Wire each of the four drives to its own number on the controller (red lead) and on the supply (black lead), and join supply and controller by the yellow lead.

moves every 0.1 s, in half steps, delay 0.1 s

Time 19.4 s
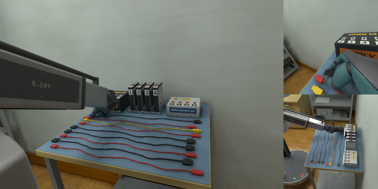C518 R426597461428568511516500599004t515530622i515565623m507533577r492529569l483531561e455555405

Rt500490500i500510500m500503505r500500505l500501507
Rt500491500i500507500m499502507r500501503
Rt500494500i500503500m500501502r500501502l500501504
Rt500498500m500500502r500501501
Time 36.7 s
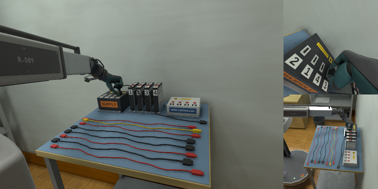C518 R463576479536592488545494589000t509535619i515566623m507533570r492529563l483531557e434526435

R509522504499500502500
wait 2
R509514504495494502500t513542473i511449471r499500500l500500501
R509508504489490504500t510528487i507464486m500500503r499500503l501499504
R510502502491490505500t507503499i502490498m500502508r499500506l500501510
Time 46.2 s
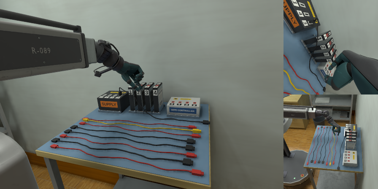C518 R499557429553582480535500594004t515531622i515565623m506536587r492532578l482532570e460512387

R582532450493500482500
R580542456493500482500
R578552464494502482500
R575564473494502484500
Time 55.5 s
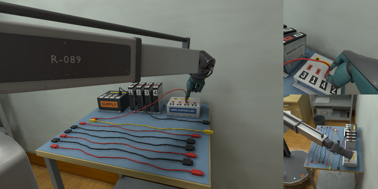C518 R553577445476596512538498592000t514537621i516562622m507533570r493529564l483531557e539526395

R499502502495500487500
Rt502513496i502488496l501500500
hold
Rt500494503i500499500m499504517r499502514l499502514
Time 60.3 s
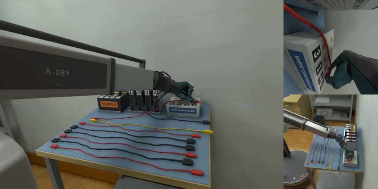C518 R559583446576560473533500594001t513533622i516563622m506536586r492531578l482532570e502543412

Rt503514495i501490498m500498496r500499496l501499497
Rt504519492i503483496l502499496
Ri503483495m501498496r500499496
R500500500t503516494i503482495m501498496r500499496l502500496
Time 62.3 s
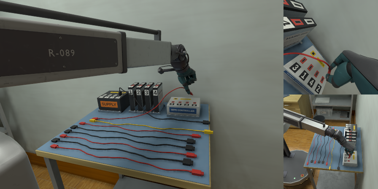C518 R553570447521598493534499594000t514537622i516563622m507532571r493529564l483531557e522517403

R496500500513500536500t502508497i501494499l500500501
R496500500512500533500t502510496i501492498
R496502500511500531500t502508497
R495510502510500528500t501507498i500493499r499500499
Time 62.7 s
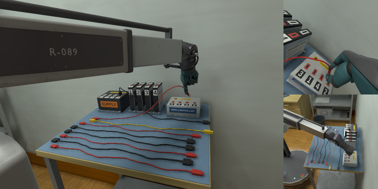C518 R551570447495600502535500594000t514537622i516564622m507532571r493529564l483531557e531518400

R497522501507500518500
R500530500503500508500
R500522500m500500501
R500508500
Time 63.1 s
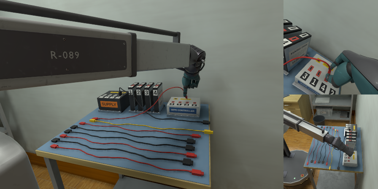C518 R550574447484599506535500594000t514537622i516563622m507532571r492529564l483531557e534522399

R500502500
hold
hold
R504502500496504500500
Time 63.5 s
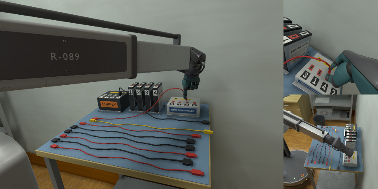C518 R550575447484599506535500594000t514536622i516563622m507532571r492529564l483531557e534523399

R508506497492508503500
R508508497491508505500
R508508497492506503500
R504506500
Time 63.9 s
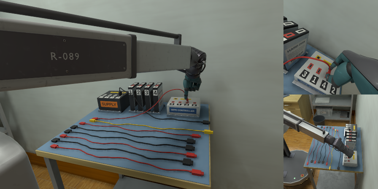C518 R552577446482598501540506592000t514536622i516563622m507532571r492529564l483531557e536523401

R498506504497502501500
R493506506498500499500
R491506507
R489508504500500500500
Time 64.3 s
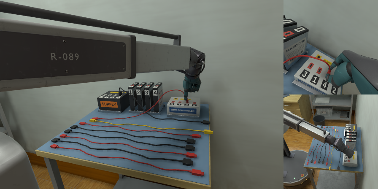C518 R551578447482598500540507591000t514536622i516563622m507532571r492529564l483531557e535523402

R493510501
R503506499504500500500
R513498495507500499500
R517496490507500499500t500508497l501500501
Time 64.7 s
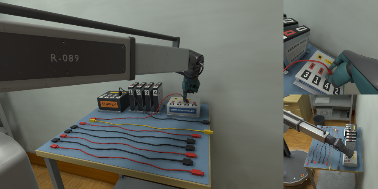C518 R551579447482598503540504591000t514536622i516563622m507532571r492529564l483531557e535525400

R515498491506500501500
R508500497504500500500
R503502499
hold
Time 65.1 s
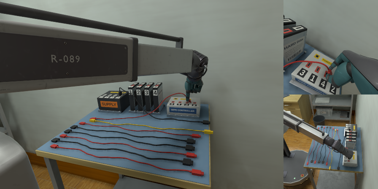C518 R553579446483598506540501592000t513537622i516563622m507532571r492529564l483531557e536526398

hold
hold
hold
R499492502
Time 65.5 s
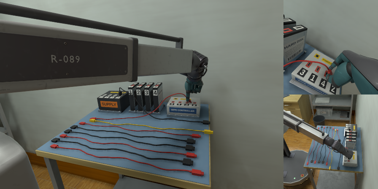C518 R553579446483598506540501592000t513537622i516563622m507532571r492529564l483531557e536526398

R499488502
R500490500
hold
Rt503508497
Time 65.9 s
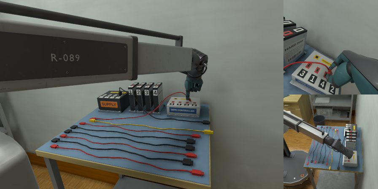C518 R553577446483598506540501592000t513537622i516563622m507532571r492529564l483531557e536524398

hold
hold
hold
hold
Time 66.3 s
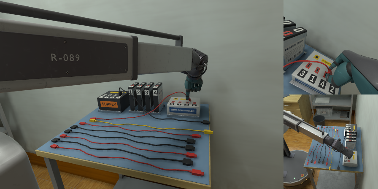C518 R553577446483598506540501592000t514537622i516563622m507532571r492529564l483531557e536524398

R499500502499502517500
R500500504497504532500
R502500505496504535500t501509497i501493499
R500502504495504533500i501494499
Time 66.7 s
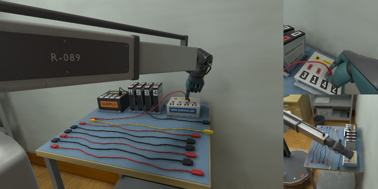C518 R552577446465594505541510591000t514537622i516563622m507532571r492529564l483531557e543525400

R498502504498504521500
R497502503499502508500t501508497
R491504505
R491506507
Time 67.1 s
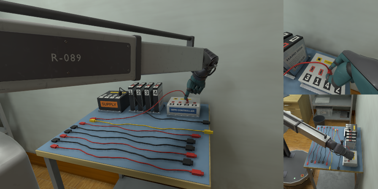C518 R551577447456590504542516590000t513537622i516563622m507532571r492529564l483531557e546526401

R491508505
R494510504
R503504499503500499500
R511498494506500496500
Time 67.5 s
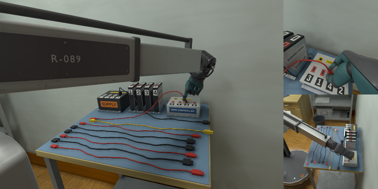C518 R550579447457590505542515590000t513537622i516563622m507532571r492529564l483531557e545527401

R515494491503498484500
R515496491498498473500
R506500496494500469500
R497502501490500472500
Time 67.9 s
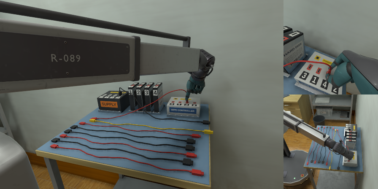C518 R553578446470595505542509590000t514537622i516563622m507532571r492529564l483531557e543525399

R497500503494500484500t501509497i501492499
R499500502498500495500t500508498i500493499
hold
Ri501494499
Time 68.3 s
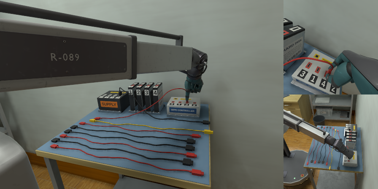C518 R553578446480598502543507590000t514537622i516563622m507532571r492529564l483531557e537524401

hold
hold
hold
hold
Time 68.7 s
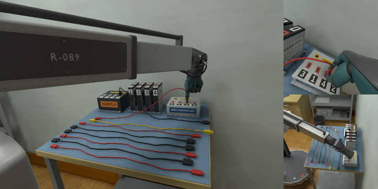C518 R553578446480598502543507590000t513537622i516563622m507532571r492529564l483531557e537524401

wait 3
R500504500t502510496i501492498
R500508500t503516493i502486496
R500512500t503518492i502482495
R500516500t503520490i503478493m500500499
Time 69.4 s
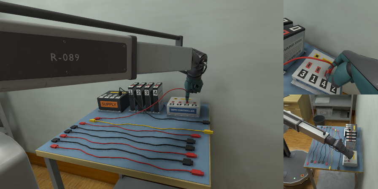C518 R553579446480598502543507590000t514538621i516564622m507532571r492529564l483531557e537525401

R500520500503500499500t504523489i504473491l501500500
R500520500t504525487i505469489
R499518502t505528485i506466487m500500499
R499522502t505531482i507463484
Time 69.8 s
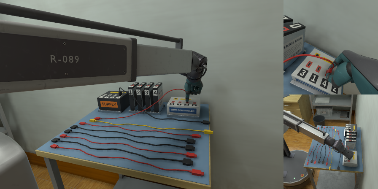C518 R553581446480598503543506590000t514539621i516564622m507532571r492529564l483531557e536527400

Rt505533481i506465484
R500520500497498501500t506533481i506466485
hold
hold
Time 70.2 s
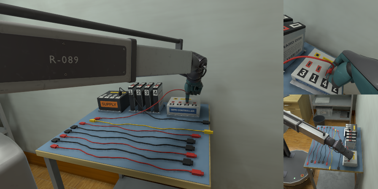C518 R553581446480598503543505590000t514538621i516562622m507532570r492529564l483531557e537527400

hold
R499512502497500501500t503518492i502482494
R499506502t499500500i499500500r499500500l499500500
R499502502497502501500t500499500i500501500r500500501l500500501
R500496500r501500500l501500500
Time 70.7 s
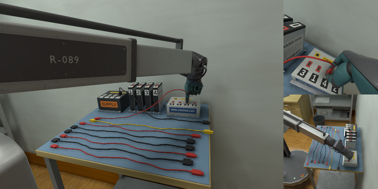C518 R553581446480598503543506590000t514536621i516564622m507532570r492529564l482531557e536527401

R499488502498498495500t501500499i501500500r501500500l501500500
R497482503497496488500t500500499r500500499
R495480502494494478500t501496499i500504500m500500501r499500500l500500501
R495482502493492471500t501491500i499507500m500501508r499500503l500500502
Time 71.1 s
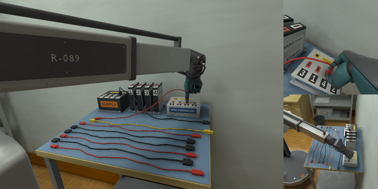C518 R552578446487599500542506590000t514535621i517565623m507532570r493529565l483531557e532523402

R494482504494490469500t501491501i498506500m500501511r499501510l500501509
R494482504494490469500t501495501i499501500m500501507l500500506
R497486503494494473500i499498500m500501503l500501509
R497492503497496481500m499501503r500502505
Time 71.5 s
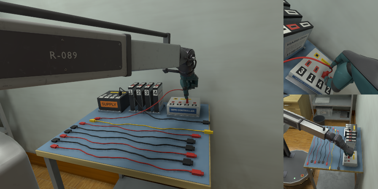C518 R552575446507600496537501593010t515527621i515571623m507533579r492530573l482531563e525521403

R497496501498496490500r500501503l500501502
Rm500501503r500501502l500501502
Rm500501503l500501503
Rm500501503
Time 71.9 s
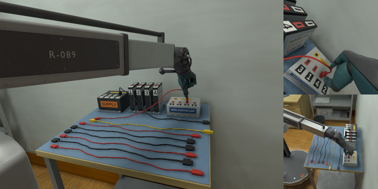C518 R552573446516598494535500594009t515527622i515568623m507535583r491531577l482532569e522520403

Rm500501503
Rm500501503
R503496499t500501501i501497500m500501502
R515472496501500498500t500501500i500498500
R525444487500498496500t501509498i502489498m500500499r500499498l501500500
R510430472499496493500t500502500i500499500m500501500r499500500l500500501
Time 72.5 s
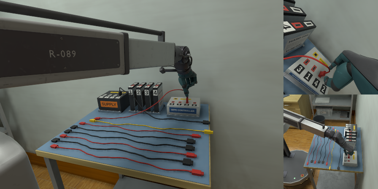C518 R554569446517598494535499594008t515528622i515566623m506536587r491531578l482532570e524515402

R482430460498496490500t500504499i500496499r500500499
R452442449498496488500t501512496i502488497m500499497r500499497l501500498
R430458446497494488500t502523490i504475492m500498496r500499496l502499496
R414468452497494488500t502522490i504477491m500498496r500499496
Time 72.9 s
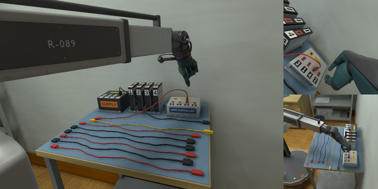C518 R550556437524597494532498595000t516534620i516559621m506536586r491531578l482532570e517506394

R407478463497494488500t499489504i498513503m500501503r500501502l500501502
R400488479497494486500t499488504i496515503m500501503l500501502
R397500493496494485500l500501502
R395510505495492487500m500501501l500500502
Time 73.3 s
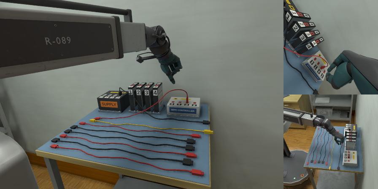C518 R530551429534594494527496596000t515535620i517559622m507536586r491531577l482532568e494503384

R396514514497492488500t500499501i499501500
R398516515497494486500
R395516516497494486500
R397516517497492488500l500501501
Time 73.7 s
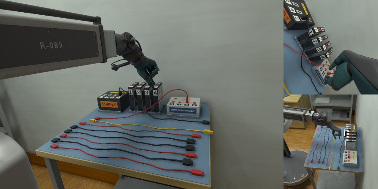C518 R504553431547588493521496598005t515530622i515565623m506537587r491532579l482532570e466507384

R398518515497492488500
R398518515497492488500
R398518515497494488500
R400518516497494488500
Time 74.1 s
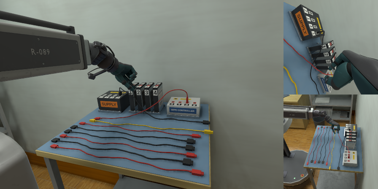C518 R484556434555583494515496599005t515530622i515565623m506537587r491532579l482532570e450511385

R399520518497492486500
R403526519497492486500
R404534522497492488500
R411546525497494488500
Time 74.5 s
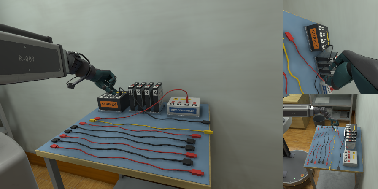C518 R462561438565576496510497599005t515530622i515565623m506537587r491532579l482533570e429517387

R416554529497494486500
R423562532497492486500
R429570533497492488500
R436572533497494488500
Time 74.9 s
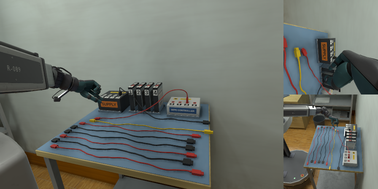C518 R442572444573568498505498600005t515530622i515565623m506537587r491532579l482533570e411529393

R441570531498494488500
R454556526497494492500
R468540519498496495500
R485520511
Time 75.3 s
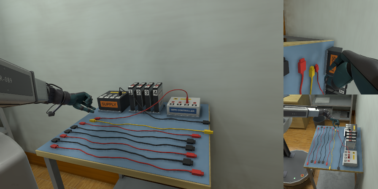C518 R429586450579561500500500600005t515530622i515565623m506537587r491532579l482533570e398544400

R496506505500498500500
hold
hold
hold
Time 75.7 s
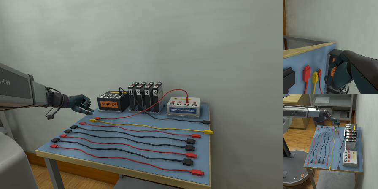C518 R427589452580560501499500600005t515530622i515565623m506537587r491532579l482533570e396547401

R522512499500502500500t500499500
R544522499500504500500
R550526500500504500500
R543526501499504502500
